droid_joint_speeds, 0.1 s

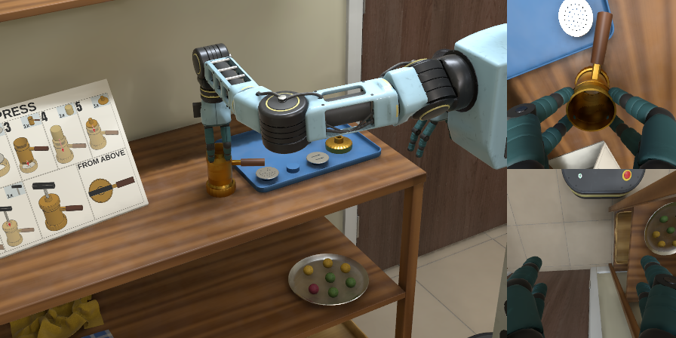R joints 22 9 -39 104 23 -115 -45, 406 -63 -25, 0 0 -100, 0 100 0, 112, tips 19 -66 131, 19 66 131, -19 66 131, -19 -66 131. L joints 42 83 -38 86 -96 94 163, 428 534 107, 0 0 -100, -95 31 0, 38, tips 19 27 130, 19 -28 130, -19 -27 130, -19 27 130. Torso joints 646. Base. Camera -991 1034 948, 79 -33 -51, -41 -91 -5

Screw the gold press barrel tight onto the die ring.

[0.00, 0.00, 0.00, 0.00, 0.00, 0.00, 0.00, 0.00, 0.000, 0.000, 0.000, 0.000, 0.000, 0.000, 0.000, 0.000, 0.000, 0.000, 0.000, 0.000, -0.04, -0.01, -0.02, -0.01, -0.01, -0.07, 0.00, 0.80, 0.000, 0.000, 0.000, 0.000, 0.000, 0.000, 0.000, 0.000, 0.000, 0.000, 0.000, 0.000, 0.000, 0.000, 0.000, 0.00]
